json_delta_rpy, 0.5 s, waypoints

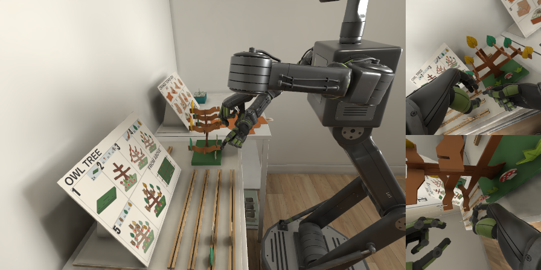R 389 57 121, -15 95 28, 68 30 -67, 0, tips 33 78 95, 29 110 122, 5 40 64, -10 37 59, -22 37 55. L 401 57 194, 8 5 -100, -99 -10 -8, 20, tips 15 -29 124, 24 -64 125, 6 -64 125, -10 -40 66, -22 -39 60. Base. Camera 320 880 554, 21 -87 -44, -98 -20 -7

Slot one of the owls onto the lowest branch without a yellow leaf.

{"right": {"position": {"x": -0.3, "y": 1.5, "z": 0.1}, "thumb": {"thumb_x": 0.1, "thumb_y": 0.8, "thumb_z": -0.6}, "index": {"index_x": 0.6, "index_y": -0.8, "index_z": 0.1}, "middle": {"middle_x": 0.0, "middle_y": 0.0, "middle_z": -0.1}, "ring": {"ring_x": 0.1, "ring_y": -0.4, "ring_z": 0.5}, "little": {"little_x": 0.3, "little_y": 0.0, "little_z": 0.3}}, "left": {"position": {"x": -14.3, "y": 152.6, "z": -91.2}, "rotation": {"roll": -2.5, "pitch": 0.9, "yaw": -1.1}, "grip": 0.22, "thumb": {"thumb_x": 0.0, "thumb_y": 0.2, "thumb_z": 0.2}, "middle": {"middle_x": 0.0, "middle_y": -0.5, "middle_z": 0.0}, "little": {"little_x": 0.2, "little_y": 0.0, "little_z": 0.1}}, "base": {"forward": 0.0, "left": 0.1, "turn_left": 0.0}}
